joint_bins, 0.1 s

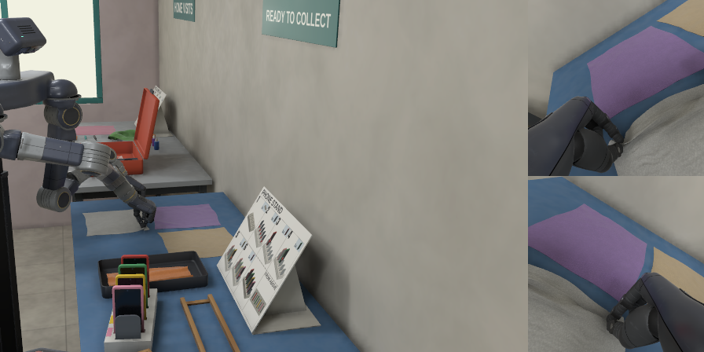R joints -31 75 -114 64 43 -48 99, 344 285 15, -10 15 -98, 86 50 -1, 0, tips 13 39 124, 18 46 124, 6 45 63, -10 41 57, -22 42 51. L joints 60 -8 19 110 35 -83 -43, 240 450 14, 8 -15 -99, -87 -50 1, 0, tips 11 -41 122, 17 -51 123, 7 -45 63, -10 -43 56, -22 -42 51. Torso joints 606. Base. Camera 1176 -1644 820, -19 94 -28, 98 21 4

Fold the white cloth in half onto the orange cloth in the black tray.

128 128 128 128 128 128 128 0 128 129 128 128 128 128 128 128 128 128 129 127 128 128 128 128 128 128 128 128 128 128 0 128 128 128 128 128 128 128 128 128 128 128 128 128 128 128 128 128 128 128
